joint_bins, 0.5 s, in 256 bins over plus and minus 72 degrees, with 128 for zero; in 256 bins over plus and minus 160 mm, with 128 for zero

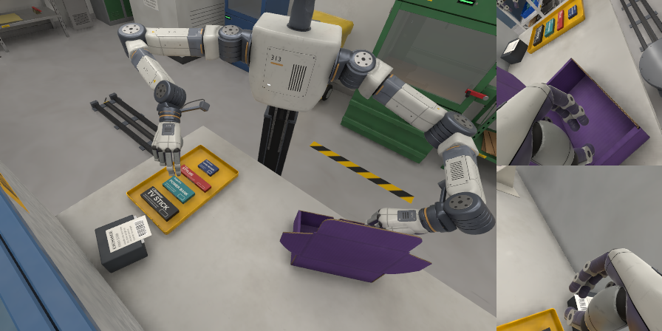R joints 79 77 -88 128 40 -40 54, 529 -238 1085, 32 11 -94, 88 33 34, 19, tips 15 30 124, 23 63 126, 6 63 125, -10 40 66, -22 39 60. L joints 63 65 -60 79 113 -89 -84, 513 389 1026, 0 3 -100, 11 99 3, 23, tips 15 -27 124, 23 -66 125, 7 -66 125, -9 -40 66, -21 -39 59. Torso joints 783. Base. Camera 953 62 1663, -66 -13 -74, -27 96 8

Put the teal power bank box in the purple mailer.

128 126 128 128 127 126 129 49 128 128 128 128 128 128 128 128 128 128 128 128 128 128 128 128 127 128 125 128 127 126 62 128 128 128 128 128 128 128 128 128 128 128 128 128 128 128 128 87 36 128
